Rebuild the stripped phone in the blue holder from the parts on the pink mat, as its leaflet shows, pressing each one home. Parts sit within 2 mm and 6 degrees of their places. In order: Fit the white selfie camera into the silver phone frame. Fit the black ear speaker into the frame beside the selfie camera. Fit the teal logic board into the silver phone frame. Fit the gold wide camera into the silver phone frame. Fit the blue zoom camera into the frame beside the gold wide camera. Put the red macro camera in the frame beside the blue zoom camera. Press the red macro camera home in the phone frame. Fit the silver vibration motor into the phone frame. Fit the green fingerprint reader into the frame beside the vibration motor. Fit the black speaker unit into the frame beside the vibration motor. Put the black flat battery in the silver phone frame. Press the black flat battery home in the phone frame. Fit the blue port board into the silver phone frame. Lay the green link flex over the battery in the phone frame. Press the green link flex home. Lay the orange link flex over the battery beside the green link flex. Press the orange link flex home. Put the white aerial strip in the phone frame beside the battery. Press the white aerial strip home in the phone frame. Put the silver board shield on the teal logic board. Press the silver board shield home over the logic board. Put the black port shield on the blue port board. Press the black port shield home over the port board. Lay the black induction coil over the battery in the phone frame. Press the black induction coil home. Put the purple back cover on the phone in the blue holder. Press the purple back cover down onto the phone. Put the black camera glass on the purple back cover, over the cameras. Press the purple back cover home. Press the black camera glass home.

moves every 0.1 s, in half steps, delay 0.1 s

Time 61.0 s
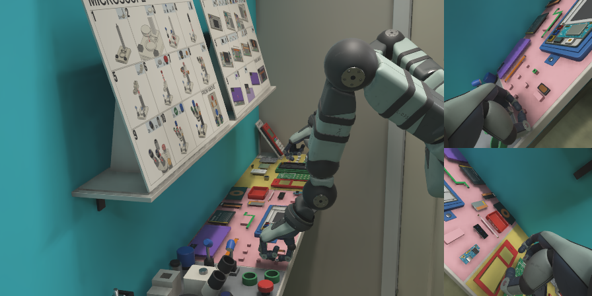C516 R555623626499600499405500530020t514516591i514562591m505536562r491534556e630542653 L527644512501600500595499470001t514471591i515453592m506463562r492466555e558531477

Lt501497498i501502498m500500497r500500497
Lt501496498i501504498
L502496499t501495498i501505498m500500497
L502494499m500500497r500500498
L503488505t500494498i501506497r500500498
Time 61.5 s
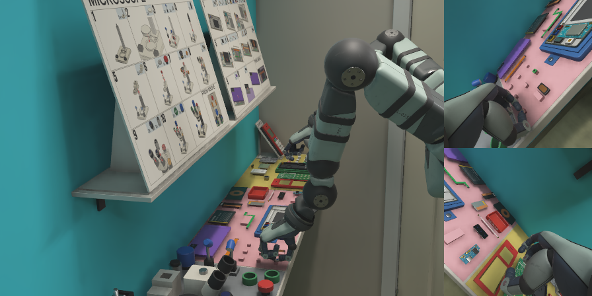C516 R555623626499600499405500530020t514516591i514562591m505536562r491534556e630542653 L527644512501600500595499470001t515471590i516454592m506463559r492466552e558530477

L504480514m500500497r500500498
L510476532r500500498
L518476555500498500500
L522478577i501505498m500500498r500500498
L528480593500496500500r500499498
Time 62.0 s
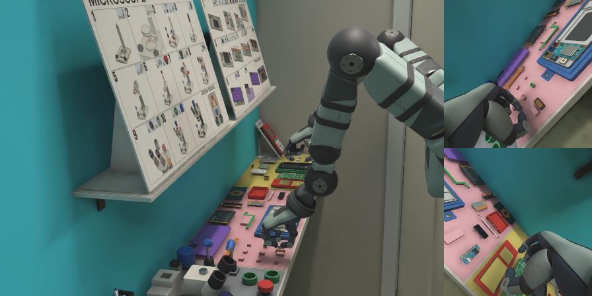C516 R555623626499600499405500530020t514516591i514562591m505536562r491534556e630542653 L529639521501600500596499471001t514471591i516454592m506463555r492466549e560526485

L532486601t501496498i500503498
L533490605500496500500r500499500
L531494602500496500500m500500501
L531496602500496500500
L531500602502496501500t500497499r500500501e521522571
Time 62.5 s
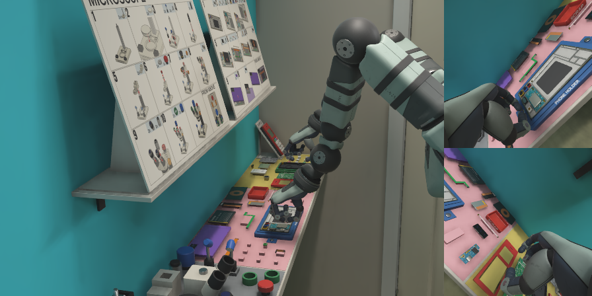C516 R555623626499600499405500530020t514516591i514562591m505536562r491534556e630542652 L537636548501600499596499474000t515471591i516454592m506463554r492465548e569524513

L532502601502496501500m500500501e496538549
L528506593500496500500i500503499m500500502r500500501e481548538
L524510577500496500500e478552533
L518514559r500500501e482548528
L512514537e488538521
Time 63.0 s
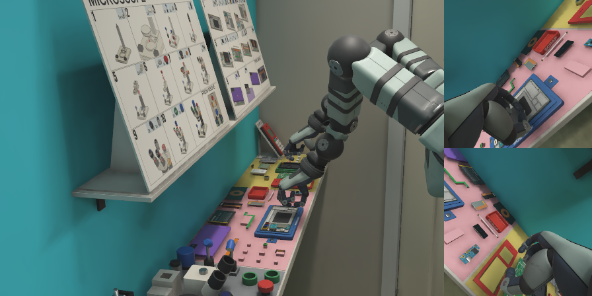C516 R555623626499600499405500530020t514516591i514562591m505536562r491534556e629542652 L544638572502600499597498477000t515471591i515454592m506463556r492465549e569533527

L508512517e492524512
hold
hold
hold
hold
hold
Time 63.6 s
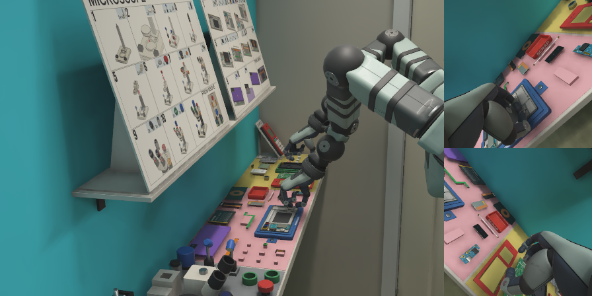C516 R555623626499600499405500530020t514516591i514562591m505536562r491534556e629542652 L545640576501600499597499477000t515471591i515454592m506463556r492465550e567539530

L499498498
L499498496
hold
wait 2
L501504498500498500500
L501508498e489516501
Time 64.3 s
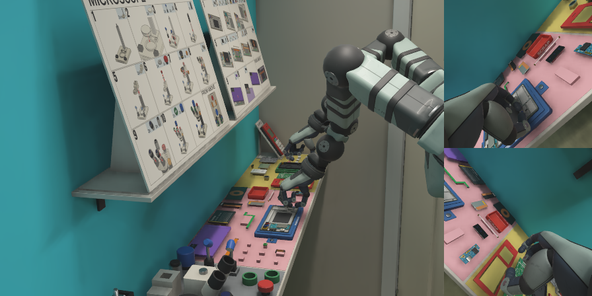C516 R555623626499600499405500530020t514516591i514562591m505536562r491534556e629542652 L545640576501600500597499477000t515471591i515454592m506463556r492465550e567539530

L502510499e482522497
L501508496e483520495
L501508496
L502510499
L502510499t500497498
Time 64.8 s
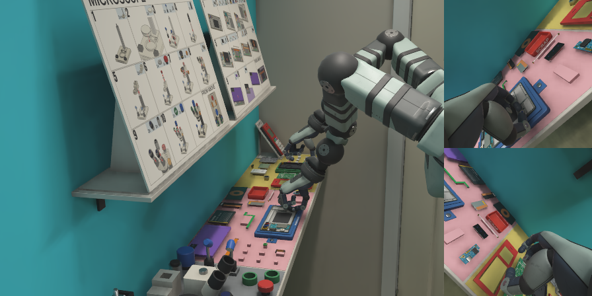C516 R555623626499600499405500530020t514516591i514562591m505536562r491534556e629542652 L545642576501600500598499478000t515471591i516454592m506463556r492465550e564542529

L502510499t501496498i501503499
Lt501495498m500500499r500500499
Li501504499
L502504499t500494498m500500498r500499498
L502498499t500493498i500505498m500500498
Lr500499498
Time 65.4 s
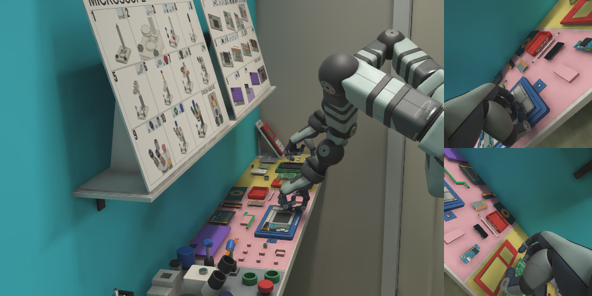C516 R555623626499600499405500530020t514516591i514562591m505536562r491534556e629542652 L545643576501600500598499478001t515472590i516454592m506463554r492464548e564543529

Lm500499498
Lt501493497
hold
Lt501495498i501504498
Lt500498499i500501499
Lt500501500i500499500
hold
Lt500502500i500499500
Lt500502500i500498500
Lt500504500i499496500
Lt500504500i499492500m500501503r500501502
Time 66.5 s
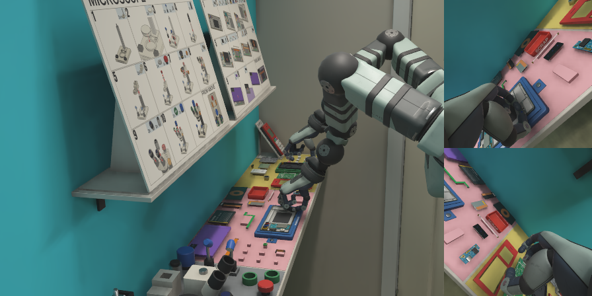C516 R555623626499600499405500530020t514516591i514562591m505536562r491534556e629542652 L545643576501600499598499478003t514473591i516453591m506462553r492464547e564542529

Lm500500505r500501504
Li500496500m500500505r500501504
Lt500499500m500500505r500501505
L501494496i500500501m500501504r500501504
L501488496m500501504r500501504
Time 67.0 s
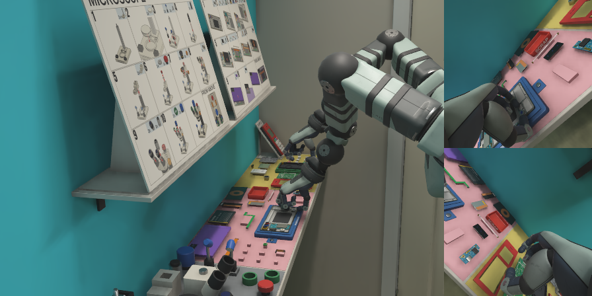C516 R555623626499600499405500530020t514516591i514562591m505536562r491534556e629542652 L545643576501600499598499478009t514476590i515446591m506463559r492465552e564542529

L498482491500506500500
L494480484500514500500
L489482474500524500500
L485486466500532500500
L483488464502534501500
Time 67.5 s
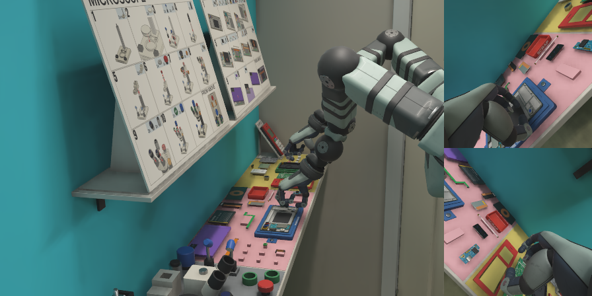C516 R555623626499600499405500530020t514516591i514562591m505536562r491534556e629542652 L543639572501600499594499465008t514475590i515446592m506463562r492466555e561537520

L484490462502534501500
L483494464501536498500
L483496464501536498500
L482496462500536500500
L482496462500536500500
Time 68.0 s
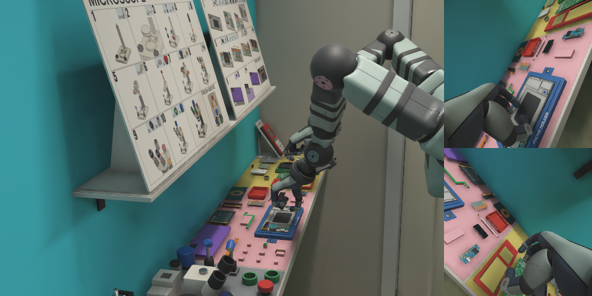C516 R555623626499600499405500530020t514516591i514562591m505536562r491534556e630542653 L539637564502600500580499440008t514475590i515446592m506463562r492466555e556535504

L484498462500536500500e481516420
L484500462500536500500
L484502462500536500500
L483502464500538500500
L483500464501538498500
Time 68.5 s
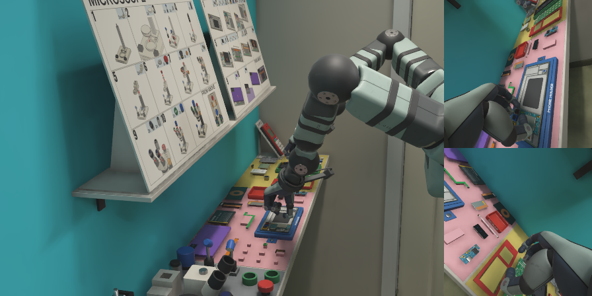C516 R555623626499600499405500530020t514516591i514562591m505536562r491534556e630542653 L534637555501600500556499417008t514475590i515446592m506463562r492466555e552538484

L483500464500536500500
L483502464502536501500
L484504462500536500500
L484506462500536500500
L483506464500536500500
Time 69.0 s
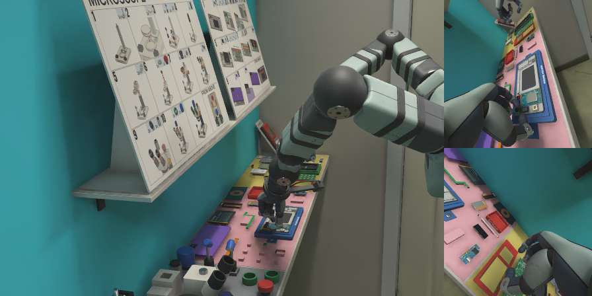C516 R555623626499600499405500530020t514516591i514562591m505536562r491534556e630542653 L529637545501600500525500403008t514475590i515446592m506463562r492466555e552542472

L485506465500536500500
L483508464500536500500
L483512464500536500500
L485516466500534500500
L489518474500526500500
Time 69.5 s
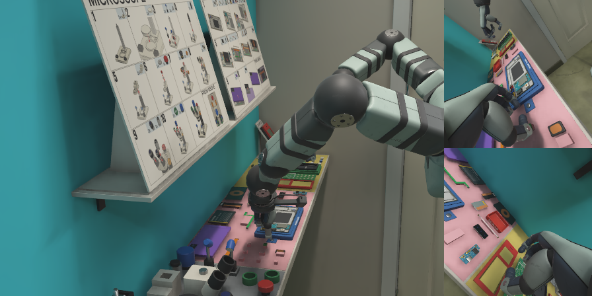C516 R555623626499600499405500530020t514516591i514562591m505536562r491534556e630542653 L524640536501600500492500400008t514475590i515446592m506463562r492466555e551545468

L495518482500516500500
L498516491500508500500
L501510498
L500506500
hold
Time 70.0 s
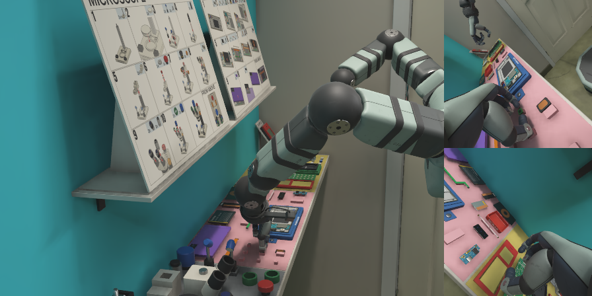C516 R555623626499600499405500530020t514516591i514562591m505536562r491534556e630542653 L522644532501600500478500402008t514475590i515446592m506463562r492466555e550548470

L502498499
hold
hold
L502492499
L502486501
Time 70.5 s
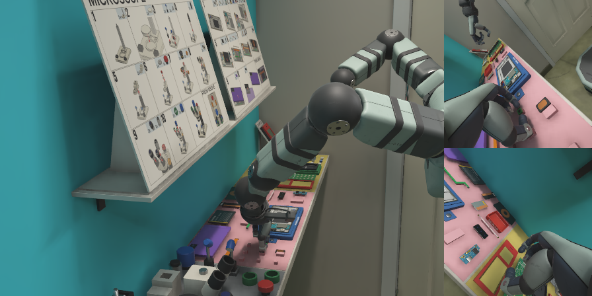C516 R555623626499600499405500530020t514516591i514562591m505536562r491534556e630542653 L522644532501600500478500402008t514475590i515446592m506463562r492466555e550548470

L500490500
hold
L501504498
L502506499
L502504499
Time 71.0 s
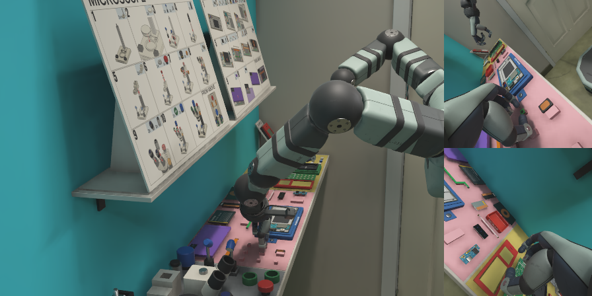C516 R555623626499600499405500530020t514516591i514562591m505536562r491534556e630542653 L522643532501600500478500402008t514475590i515446592m506463562r492466555e550547470

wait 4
L502500501
hold
L504498501
hold
hold
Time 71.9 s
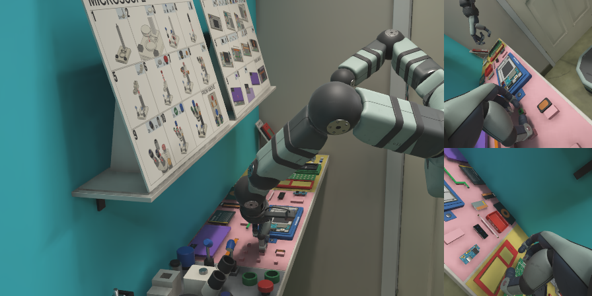C516 R555623626499600499405500530020t514516591i514562591m505536562r491534556e630542653 L522644533501600500478500402008t514475590i515446592m506463562r492466555e550548470

hold
L499500498t500497500i500504499
L498500499502500501500t500496500i500506500
hold
L501498498i500505500
Lt500498500i501506500
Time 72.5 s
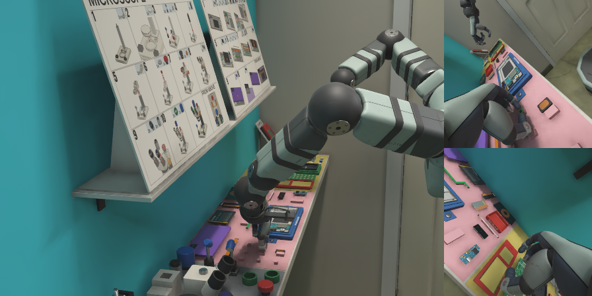C516 R555623626499600499405500530020t514516591i514562591m505536562r491534556e630542653 L522644533501600501478501402003t514472591i515451592m506463562r492466555e550548470

Lt500498500
Lt500499500i500501500
Lt500498499i500502498
Lt501496497i501504496m500500498r500500498
Lm500500497
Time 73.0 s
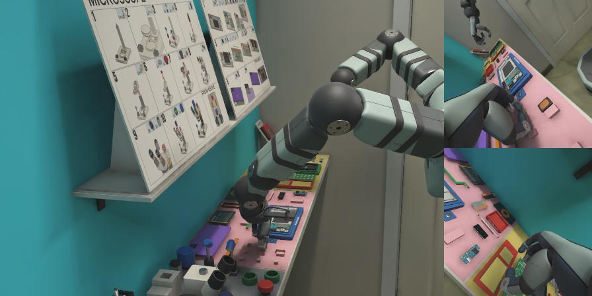C516 R555623626499600499405500530020t514516591i514562591m505536562r491534556e630542653 L522644532501600501478501402000t514471591i515454593m506463562r492466555e550548470

L502496501t501494497i501506497r500500497e499506496
L502490501m500500497
L505482505r500500498
L510476517i501506497m500500497r500500498
L519476537
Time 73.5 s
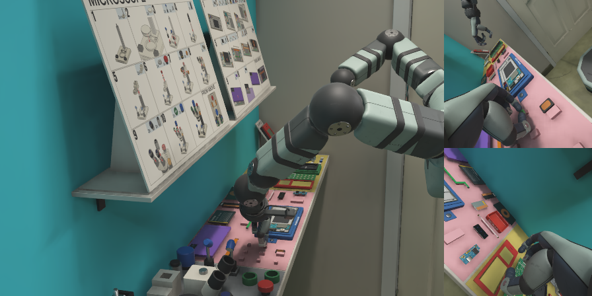C516 R555623626499600499405500530020t514516591i514562591m505536562r491534556e630542653 L522642533501600501478501402000t515472591i516454592m506463558r492466552e550548469

L526476555499502502500m500500497r500500498
L535478574
L540482586500502500500m500500498r500500498
L545488592
L545494592500502500500
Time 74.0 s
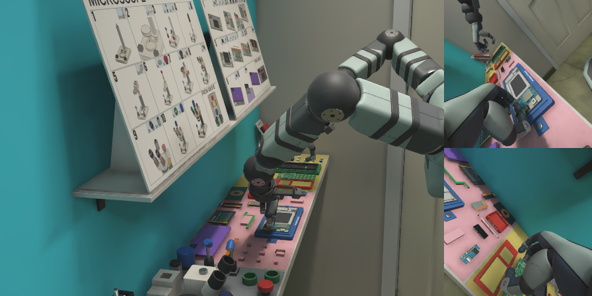C516 R555623626499600499405500530020t514516591i514562591m505536562r491534556e630542653 L529637549500600500477501403000t515472591i516455592m506463554r492466549e550544478

L544498594500502500500m500499499r500499499
L541502589500502500500
L536508577e496520559
L531510561t500493497r499499499
L520514539502502501500
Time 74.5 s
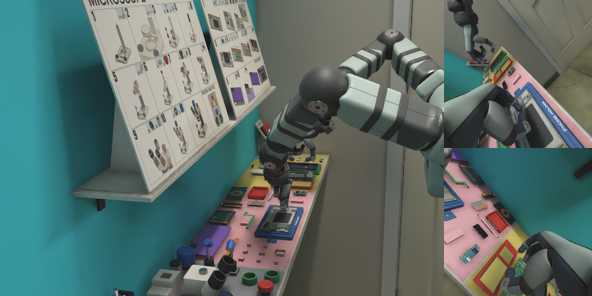C516 R555623626499600499405500530020t514516591i514562591m505536562r491534556e630542653 L540637572501600499475500403001t515472591i516455592m506462553r492465548e549545496

L512514522
L506510508
hold
hold
hold
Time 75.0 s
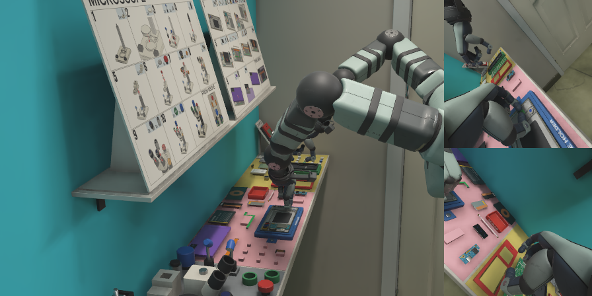C516 R555623626499600499405500530020t514516591i514562591m505536562r491534556e630542653 L543640579501600500475500403001t514472591i516454592m506462553r491464547e549548501

hold
hold
L499498496
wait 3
L501504496
L499508496
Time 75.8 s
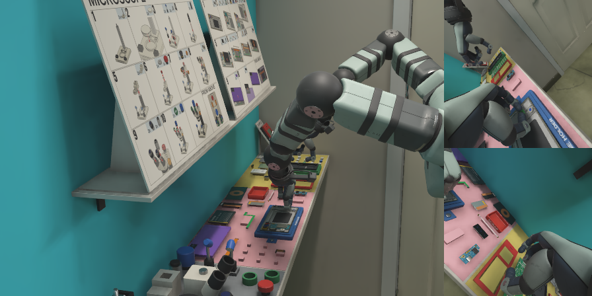C516 R555623626499600499405500530020t514516591i514562591m505536562r491534556e630542653 L543640579501600500475500403001t514472591i516454592m506462553r491464547e549548501

L499508496
L501508496
L502508499
L502510499
L503514497
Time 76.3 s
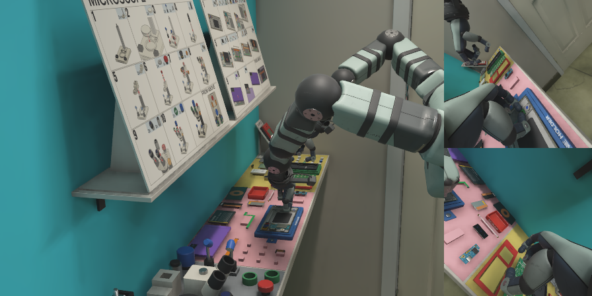C516 R555623626499600499405500530020t514516591i514562591m505536562r491534556e630542653 L542642578501600500475501403000t514471591i516454592m506462553r491464547e548549501

L501518496
L501518496
L501514496
L501506496
L501498496
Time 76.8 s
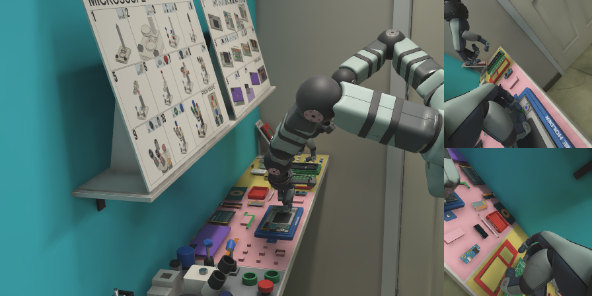C516 R556623626499600499405499530020t514516591i514562591m505536562r491534556e629542653 L542642578501600501475501403001t514472590i516455591m506462553r491464547e548550501

L501498496
hold
hold
Lt501496499i501503499
Lt500501500i500501500
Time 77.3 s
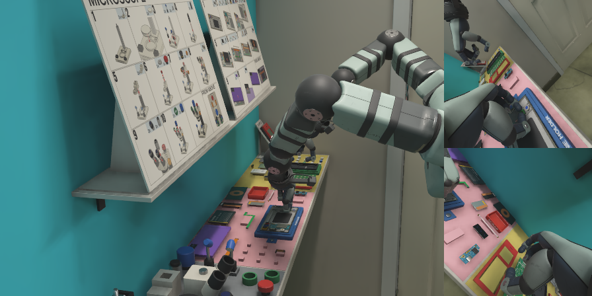C516 R555623626499600499405500530020t514516591i514562591m505536562r491534556e630542653 L542642578501600500475500403001t514472591i516454592m506462553r491464547e548549501

Li500499500
Lt500502500
Li500498500
Lt500502500i500498500
Lt500505500i499494500
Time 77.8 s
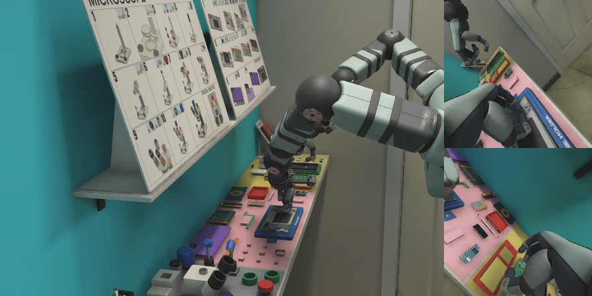C516 R555623626499600499405500530020t514516591i514562591m505536562r491534556e630542653 L542642578501600500475500403003t514473591i516453591m506462553r491464547e548549501

L502498499i499494500
Lt500503500i499494500
Lt500499500m500501503r500501503
L501496498t501497500m500501506r500501504
L501490498m500501506r500501504
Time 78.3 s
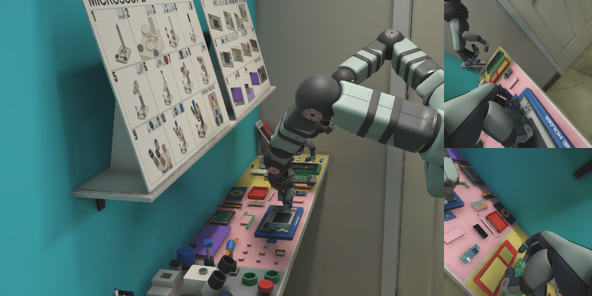C516 R555623626499600499405500530020t514516591i514562591m505536562r491534556e630542653 L542642578501600500475500403009t514476591i515446591m506463556r491465549e548549501

L500484492500496500500m499500505r501501505
L501480484500490500500m499500504
L497482474500480500500r500501503
L494484463500470500500r500500502
L492488454500464500500i500501500
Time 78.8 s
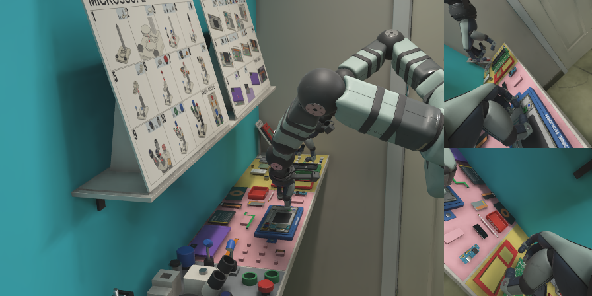C516 R555623626499600499405500530020t514516591i514562591m505536562r491534556e630542653 L542638575501600500485500401007t515474591i515446591m505464562r492466555e549546498

L491492452500462500500
L491496450500460500500
L491496452500462500500
L491498452500462500500
L492498454500462500500e504496466
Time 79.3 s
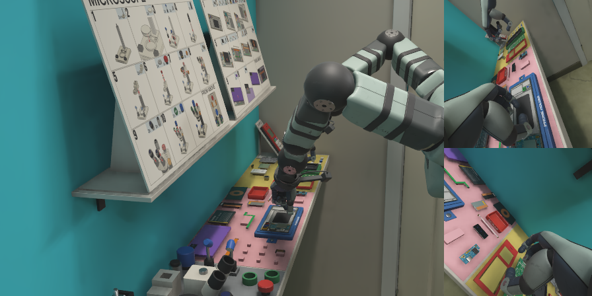C516 R555623626499600499405500530020t514516591i514562591m505536562r491534556e630542653 L539637562501600500520500402007t515474591i515447591m505464562r492466555e550541486

L492500454500460500500
L492500454500462500500
L491500452498462501500
L491500452498462501500
L492502454500462500500
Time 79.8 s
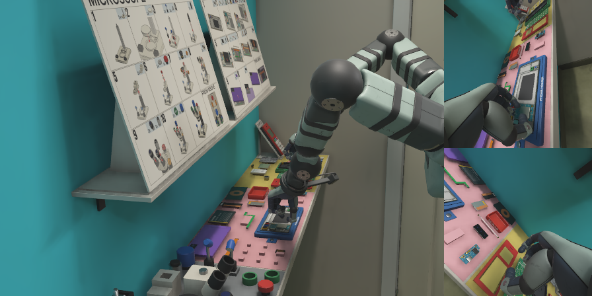C516 R555623626499600499405500530020t514516591i514562591m505536562r491534556e630542653 L536637550501600500553499415007t515474591i515447591m505464562r492466555e552539478

L492504454500462500500
L492504454500462500500
L492504454500462500500
L491506452500460500500
L492506454499462502500
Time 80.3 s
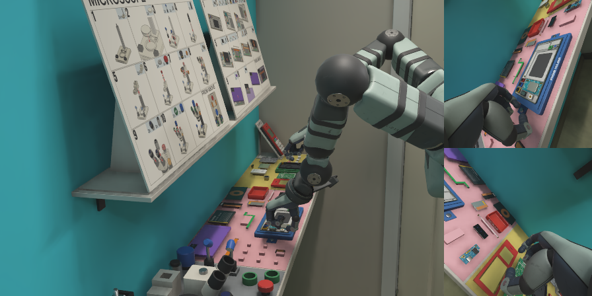C516 R555623626499600499405500530020t514516591i514562591m505536562r491534556e630542653 L534638538501600500579499439007t515474591i515447591m505464562r492466555e554537476

L492508454499462502500
L492510454498462499500
L493512459498466499500
L494516469500474500500e492510512
L497514480500484500500e492514506
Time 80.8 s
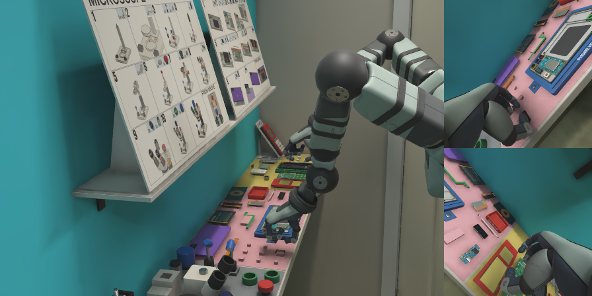C516 R555623626499600499405500530020t514516591i514562591m505536562r491534556e630542653 L531642526501600500595499470007t515474591i515447591m505464562r492466555e554536479

hold
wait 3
L502500499
hold
L504500501
L504500501
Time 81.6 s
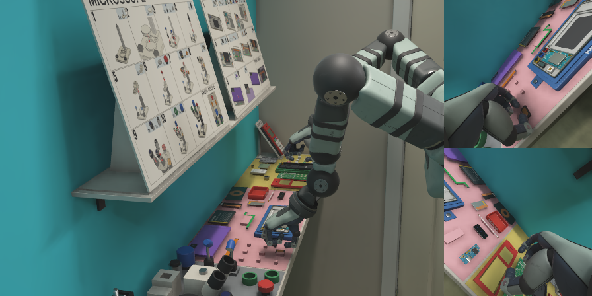C516 R555623626499600499405500530020t514516591i514562591m505536562r491534556e630542652 L531643525501600500596499473007t515474591i515447591m505464562r492466555e553537480

hold
hold
L501498498t499504500i499496500
Lt499507500i499493500
L501502498
L501508498
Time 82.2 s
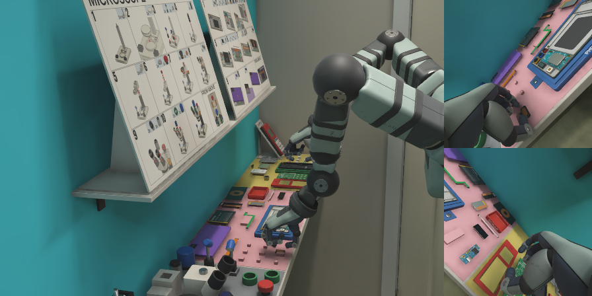C516 R555623626499600499405500530020t514516591i514562591m505536562r491534556e630542652 L531643525501600500596499473011t514477590i514443592m505464562r492466555e553537480

L501512498
L501512498
L501508498
hold
L502502501
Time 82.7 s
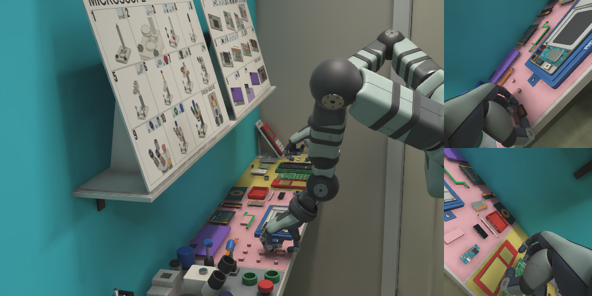C516 R555623626499600499405500530020t514516591i514562591m505536562r491534556e630542652 L531645525501600500596499473017t514481591i514440591m505464562r492466555e552539481

hold
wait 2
Lt500497500i500503500
Lt501495500i501505500
hold
Li500505500
